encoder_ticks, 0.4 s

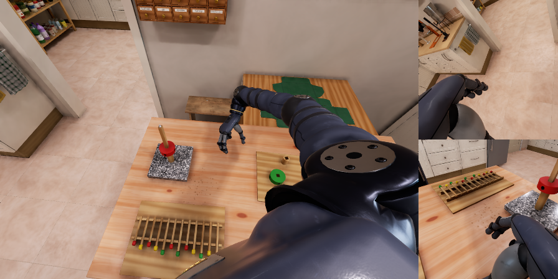R joints 50 46 -70 41 115 -96 -87, 418 -396 115, -56 4 -83, 11 99 -3, 78, tips 15 0 124, 23 94 125, 7 94 126, -10 40 66, -22 39 60. L joints 55 68 -20 112 70 -97 28, 497 384 507, 0 0 -100, -100 0 0, 96, tips 15 12 123, 21 -106 124, 4 -106 125, -13 -107 122, -28 -104 102. Torso joints 806. Base. Head -35 53. Camera 111 -43 769, 49 -35 -80, -58 -81 0
2612,2577,1251,2512,3357,958,1062,78,15,0,124,23,94,125,7,94,126,-10,40,66,-22,39,60,2672,2820,1823,3326,2847,941,2370,96,15,12,123,21,-106,124,4,-106,125,-13,-107,122,-28,-104,102,806,0,0,2048,1644,2653

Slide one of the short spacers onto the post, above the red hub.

2598,2622,1156,2515,3260,894,781,78,15,0,124,23,93,125,7,94,126,-10,40,66,-21,39,60,2672,2820,1823,3326,2847,941,2370,96,15,12,123,21,-106,124,4,-106,125,-13,-107,122,-28,-104,102,806,0,0,2048,1646,2654
